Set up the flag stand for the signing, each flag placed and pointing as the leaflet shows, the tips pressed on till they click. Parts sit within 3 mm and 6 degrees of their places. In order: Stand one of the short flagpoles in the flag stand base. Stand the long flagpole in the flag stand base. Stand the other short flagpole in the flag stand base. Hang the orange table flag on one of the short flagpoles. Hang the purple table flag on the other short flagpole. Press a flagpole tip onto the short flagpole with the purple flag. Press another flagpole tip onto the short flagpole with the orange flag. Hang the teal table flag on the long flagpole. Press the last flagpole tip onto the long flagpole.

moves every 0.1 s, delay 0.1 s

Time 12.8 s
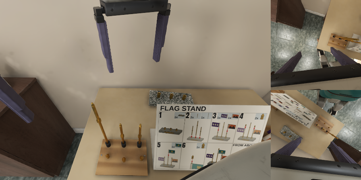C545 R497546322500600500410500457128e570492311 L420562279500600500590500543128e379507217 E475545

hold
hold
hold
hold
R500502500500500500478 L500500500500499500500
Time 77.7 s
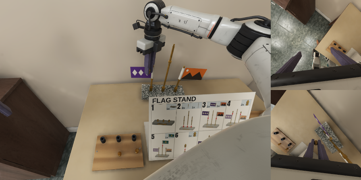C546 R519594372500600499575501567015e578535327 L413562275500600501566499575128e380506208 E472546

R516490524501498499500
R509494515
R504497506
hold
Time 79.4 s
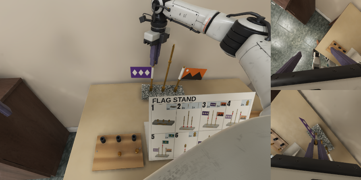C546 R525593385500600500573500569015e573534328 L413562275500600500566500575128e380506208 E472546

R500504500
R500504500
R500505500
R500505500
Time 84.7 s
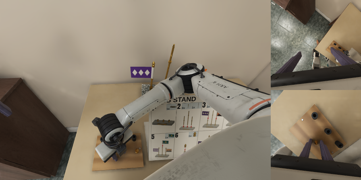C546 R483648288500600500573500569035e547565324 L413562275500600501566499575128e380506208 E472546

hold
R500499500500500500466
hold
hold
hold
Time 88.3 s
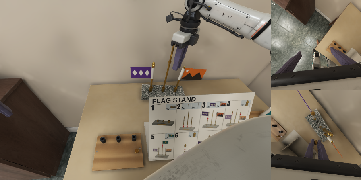C546 R553587371500600500573501569015e601535316 L413562275500600501566499575128e379507208 E472546

R534503523
R522509516
R510511508
R503508503
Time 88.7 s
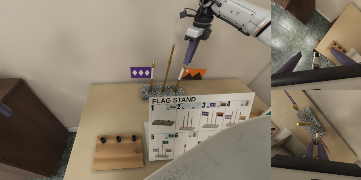C546 R567587380499600500573501569015e602535315 L413562275500600501566499575128e379507208 E472546

hold
hold
hold
R499500500
R498502502
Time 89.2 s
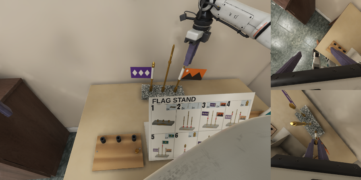C546 R568589381500600500573500569015e602535315 L413562275500600501566499575128e379507208 E472546

R497503504
R498504504
R498504503
R498505502
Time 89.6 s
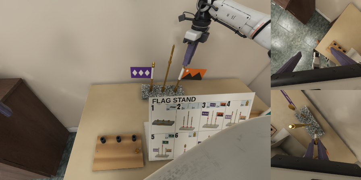C546 R568590382500600500573500569015e601536316 L413562275500600500566500575128e380507208 E472546

R499505501
R500505500
R500505500
R500505500
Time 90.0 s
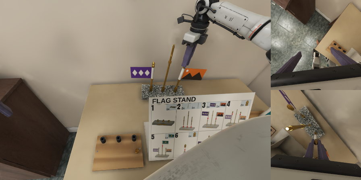C546 R567593383500600500573500569015e600536316 L413562275500600500566500575128e379507208 E472546

R500504500
R500504500
R500504500
R500505500
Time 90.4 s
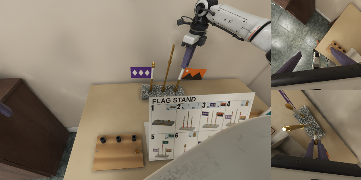C546 R567595383500600500573500569015e600537316 L413562275500600500566500575128e379507208 E472546

R500505500
R500507500
R501510500
R501511500
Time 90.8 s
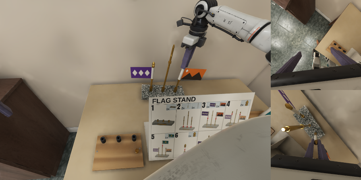C546 R567595383500600501573500569015e601537317 L413562275500600501566499575128e380507208 E472546

R502511499
hold
hold
R501508500
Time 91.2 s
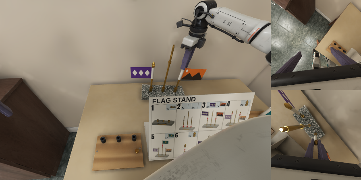C546 R567596383500600501573500569015e601538317 L413562275500600501566499575128e380507208 E472546

R501508500499500500519
R501504500
R502500500
R501494500
R500486499
R502479499501501500500
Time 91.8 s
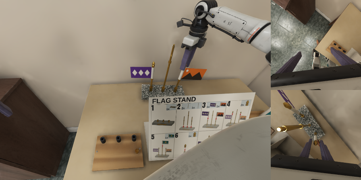C546 R567596383500600500573500569034e601537316 L413562275500600500566500575128e379507208 E472546

R505475498501502501500
R518481491502504502500
R532492484504506503500
R542503480505507504500
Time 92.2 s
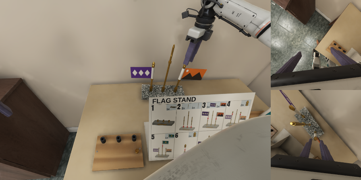C546 R571587381498600502575500566034e604535313 L413562275500600500566499575128e380507208 E472546

R546510479505508505500
R546513478505509505500
R546514478505509504500
R546515478506508504500e525504453 Le501500500
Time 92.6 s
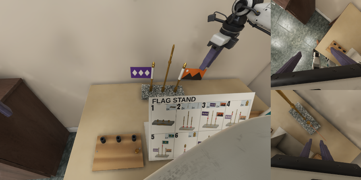C546 R590590372493599511583500556034e621536295 L413562275500600500566499575128e379507208 E472546

R547515478506508504500
R546515478506508504500
R547514478506508503500
R547514479506509503500
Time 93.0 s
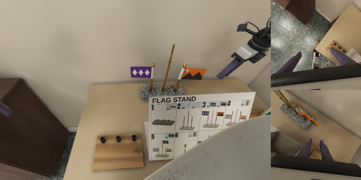C546 R611596362489597522589500546034e631537274 L413562275500600501566499575128e380506208 E472546

R547514478506509502500e506506461 Le500500500
R548514478506509502500e503510462
R547514479507508502500
R547515479507508502500
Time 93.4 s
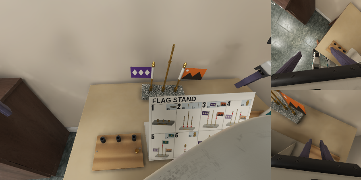C546 R632602353489594532594500533034e634540256 L413562275500600500566499575128e380506208 E472546

R548515478506509502500
R548514478506509501500
R548514479507509501500e496517479
R548515479507509501500e496519484
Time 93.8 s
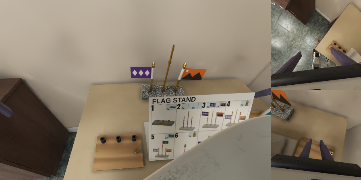C546 R653609343491590543598500521034e633544244 L413562275500600500566499575128e380506208 E472546

R547517479507508501500e496518489
R542520481507508500500e496518492
R535524484506508500500e495520495
R522521490504506499500e496516497
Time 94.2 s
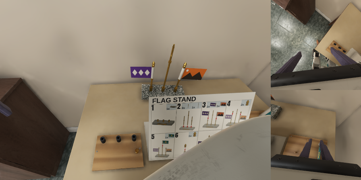C546 R673616335495584554600501508034e631552239 L413562275500600501566499575128e380506208 E472546

R511516496502503499500
R504509499
R501503500500501500500
R500500500
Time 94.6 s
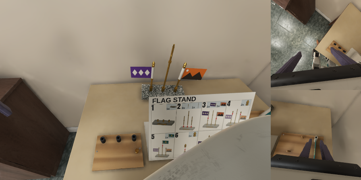C546 R679624332498582557600500503034e630557239 L413562275500600501566499575128e380506208 E472546

hold
R500500500
R501505500500499500500
R501512501500498500500
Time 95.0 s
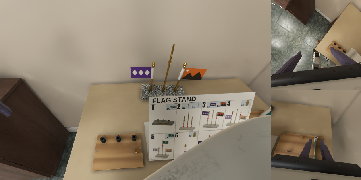C546 R679624332499582557600500502034e630557238 L413562275500600500566499575128e380506208 E472546

R501521501500498500500
R501527500500498500500
R500522500
R500514500
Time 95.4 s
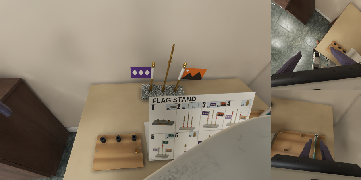C546 R680632332497582557600500505034e629561242 L413562275500600501566499575128e380506208 E472546

R500507500
hold
hold
R500499500500499500466
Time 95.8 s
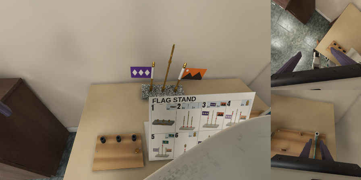C546 R680636332497582557600500505034e629563243 L413562275500600501566499575128e380506208 E472546

hold
R500500500
hold
hold
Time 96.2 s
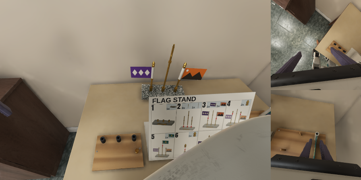C546 R680636332496582557600500506022e629563243 L413562275500600500566499575128e380506208 E472546

hold
hold
hold
R500491500
R500481500
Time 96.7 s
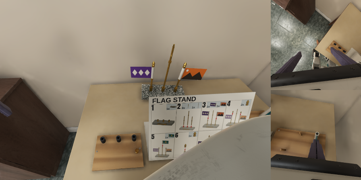C546 R680636332496582557600500506001e629563243 L413562275500600500566500575128e380506208 E472546

R500472500e501489491
R499466500
R491463503500496500500
R481463509500490500500
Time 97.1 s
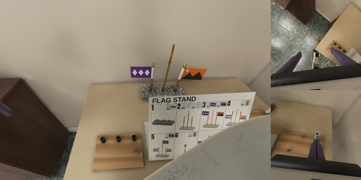C546 R679622332496582557600500507001e630558240 L413562275500600500566500575128e380506208 E472546

R471466515500487500500
R462469519500486500500
R457471520500485500500e502491504
R456473520500485501500e502496509
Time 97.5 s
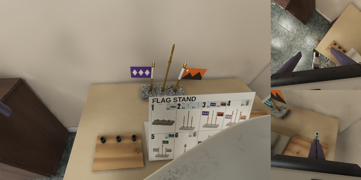C546 R665608339485582555596499526001e632550240 L413562275500600500566500575128e380506208 E472546

R456475521500485501500e502494511
R455475522501485501500e503492514
R455476521500485500500e503492518
R455475520500485500500
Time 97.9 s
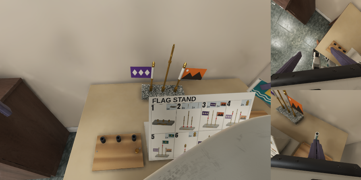C546 R645596348473582551588500547001e633547244 L413562275500600500566500575128e380506208 E472546

R455475521500485501500
R456475521500485501500
R456475520500485500500
R456475520500485500500e498495532
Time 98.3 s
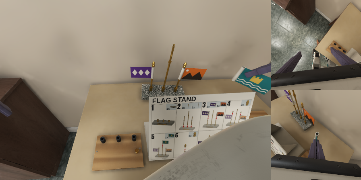C546 R626585357462582543575500566001e633543254 L413562275500600500566500575128e380506208 E472546

R456475520500485500500e496496534
R457475520501485501500e494495535
R456475520500485501500
R456475520500485500500
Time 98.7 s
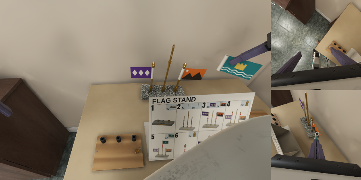C546 R606575366453582533558500582001e632542269 L413562275500600500566500575128e380506208 E472546

R456476520500486500500
R457475520501486500500
R457475519501485500500
R457475519500485500500
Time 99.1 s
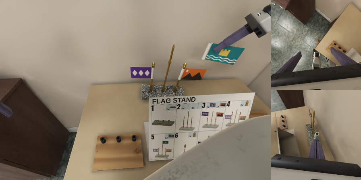C546 R587564374447582522538500592001e626537287 L413563275500600500566500575128e380506208 E472546

R457475520500486500500
R457476520500486500500
R460477518501487500500
R465480516501488500500
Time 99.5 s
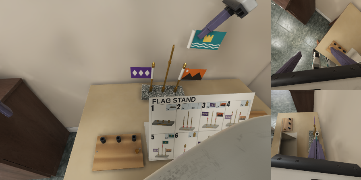C546 R568553383443582509517500599001e612530306 L413562275500600501566500575128e380506208 E472546

R475485511500491500500
R485491507500495500500
R494496504
hold
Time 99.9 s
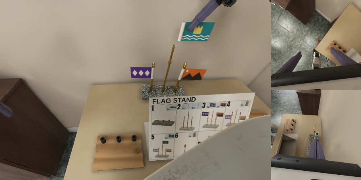C546 R558547387443582503505500600001e598524317 L413563275500600500566500575128e380506208 E472546

hold
hold
R495501497
R490503494
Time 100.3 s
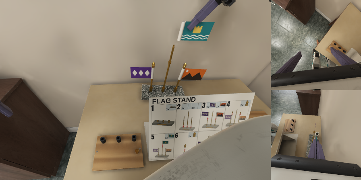C546 R558547387443582503505500600001e597524317 L413562275500600500566500575128e380506208 E472546

R490504494
R492504494
R493504495
R495505497
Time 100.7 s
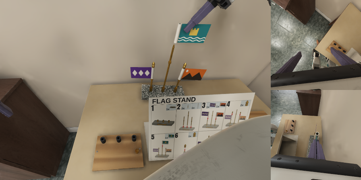C546 R554549384443582503505500600001e601526315 L413562275500600500566499575128e380506208 E472546

R498505499
R500505500
R500505500
R500505499
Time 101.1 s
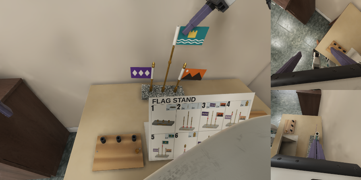C546 R553551384443582503505500600001e602528314 L413562275500600500566499575128e380506208 E472546

R500505499
R500506500
R500507501
R500509500
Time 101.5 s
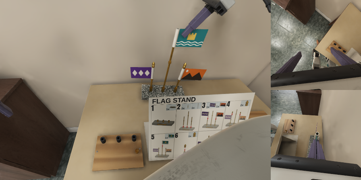C546 R553554384443582503505500600001e603529314 L413562275500600501566499575128e380506208 E472546

R500514500
R500520500
R501526500
R500530500
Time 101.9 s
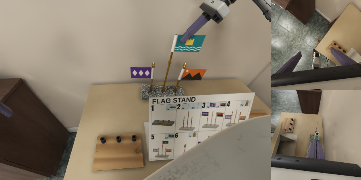C546 R553561384443582503505500600001e605531313 L413562275500600501566499575128e380506208 E472546

R500529500
R500524500
R500516500
R501509500
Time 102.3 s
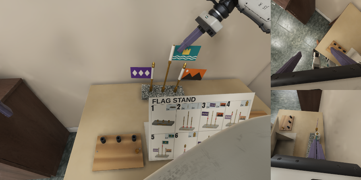C546 R553573384443582503505500600001e608535311 L413562275500600500566499575128e380506208 E472546

R500503500
hold
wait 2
R500500500500500500533
hold
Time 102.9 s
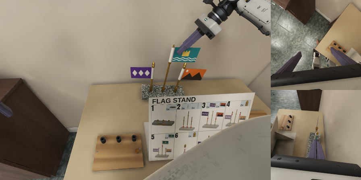C546 R553574384443582503505500600001e608536310 L413562275500600500566499575128e380506208 E472546

hold
hold
hold
hold
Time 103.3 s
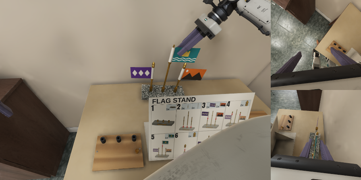C546 R553574384443582503505500600034e608536310 L413562275500600500566499575128e380506208 E472546

R500495500
R500486500
R500474500
R500461500500499499500
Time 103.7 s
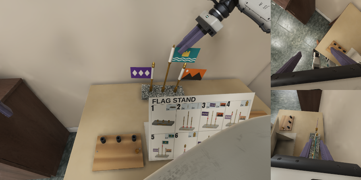C546 R553570384443582503505500600034e608535311 L413562275500600500566500575128e379506208 E472546

R496460497500499498500
R489470492500499497500
R480487486500498496500
R471504480500498495500
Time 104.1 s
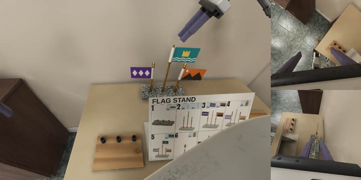C546 R550555381445584503504499600034e604530314 L413563275500600500566500575128e380506208 E472546

R466518477499498495500
R465527476499497495500e503504498
R464532476500497495500e501503500
R465533476500497495500
